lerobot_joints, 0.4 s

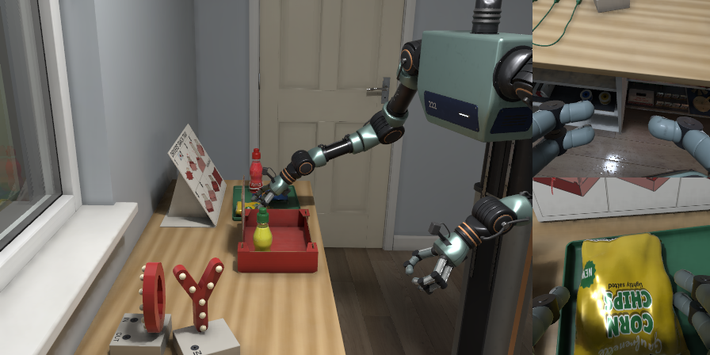R joints -10 37 79 22 -28 113, 498 -538 783, 67 -22 -71, -31 -95 0, 98, tips 0 -58 145, 12 57 147, -12 57 147. L joints -49 5 132 11 -34 77, 332 221 878, 75 -12 -65, -19 -98 -4, 44, tips 0 31 129, 12 -30 130, -12 -30 131. Torso joints 783. Base. Camera 949 1136 1485, -27 -91 -32, -96 28 1
{"right_j1.pos": -10.1, "right_j2.pos": 37.1, "right_j3.pos": 78.7, "right_j4.pos": 22.2, "right_j5.pos": -27.6, "right_j6.pos": 112.6, "right_grip.pos": 78, "right_thumb_x.pos": 0.0, "right_thumb_y.pos": -58.1, "right_thumb_z.pos": 145.5, "right_index_x.pos": 11.5, "right_index_y.pos": 57.0, "right_index_z.pos": 146.8, "right_middle_x.pos": -11.5, "right_middle_y.pos": 56.7, "right_middle_z.pos": 146.8, "left_j1.pos": -49.2, "left_j2.pos": 5.4, "left_j3.pos": 132.1, "left_j4.pos": 11.3, "left_j5.pos": -34.0, "left_j6.pos": 77.2, "left_grip.pos": 35, "left_thumb_x.pos": 0.0, "left_thumb_y.pos": 31.3, "left_thumb_z.pos": 129.4, "left_index_x.pos": 11.5, "left_index_y.pos": -30.0, "left_index_z.pos": 130.4, "left_middle_x.pos": -11.5, "left_middle_y.pos": -29.9, "left_middle_z.pos": 130.7, "t1.pos": 782.5, "forward.pos": 0.0, "left.pos": 0.0, "turn_left.pos": 0.0}

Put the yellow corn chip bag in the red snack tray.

{"right_j1.pos": -9.7, "right_j2.pos": 36.9, "right_j3.pos": 78.0, "right_j4.pos": 22.3, "right_j5.pos": -27.3, "right_j6.pos": 112.2, "right_grip.pos": 73, "right_thumb_x.pos": 0.0, "right_thumb_y.pos": -53.1, "right_thumb_z.pos": 145.5, "right_index_x.pos": 11.5, "right_index_y.pos": 53.0, "right_index_z.pos": 146.8, "right_middle_x.pos": -11.5, "right_middle_y.pos": 52.7, "right_middle_z.pos": 146.8, "left_j1.pos": -49.2, "left_j2.pos": 5.4, "left_j3.pos": 132.1, "left_j4.pos": 11.3, "left_j5.pos": -34.0, "left_j6.pos": 77.2, "left_grip.pos": 35, "left_thumb_x.pos": 0.0, "left_thumb_y.pos": 31.2, "left_thumb_z.pos": 129.7, "left_index_x.pos": 11.5, "left_index_y.pos": -29.3, "left_index_z.pos": 131.1, "left_middle_x.pos": -11.5, "left_middle_y.pos": -29.8, "left_middle_z.pos": 130.9, "t1.pos": 782.5, "forward.pos": 0.2, "left.pos": -0.1, "turn_left.pos": 0.0}
